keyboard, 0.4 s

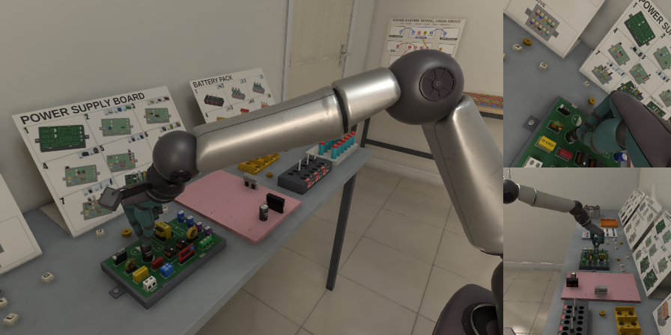R -203 396 470, -1 100 1, -78 -1 62, 0, tips 15 40 125, 16 52 126, 6 44 74, -10 41 66, -21 39 60. Base. Camera 1251, 1 45 89, 100 -2 0

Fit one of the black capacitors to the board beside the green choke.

> d1 f9 thumb 2 9 -4 index 2 -9 -3 middle 0 0 -4 ring 0 0 -5 little 0 0 -3
